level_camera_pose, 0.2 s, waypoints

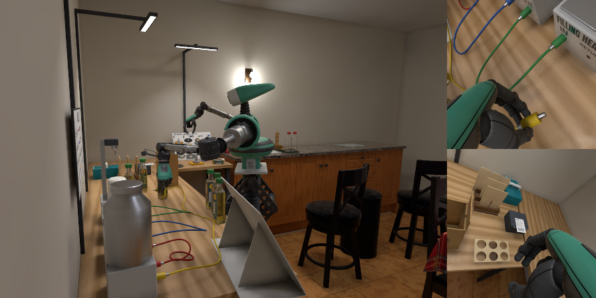R -252 196 2218, 0 100 -1, -99 0 15, 31, tips 15 24 124, 24 70 125, 6 70 125, -10 40 66, -21 39 60. L -334 439 1511, -17 92 35, -28 -39 88, 11, tips 15 -33 125, 23 -59 126, 6 -57 125, -10 -43 56, -22 -42 51. Base. Camera 547, 0 15 99, 100 -1 0
R437549805500600499401500515031t500500500i500500500m500500500r500500500l500500500 L417610628483592535472461588011t500500500i500500500m500500500r500500500l500500500 B500500500

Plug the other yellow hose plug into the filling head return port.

L411616619481595526462468587000t502478493i498512496m500509496l501501501
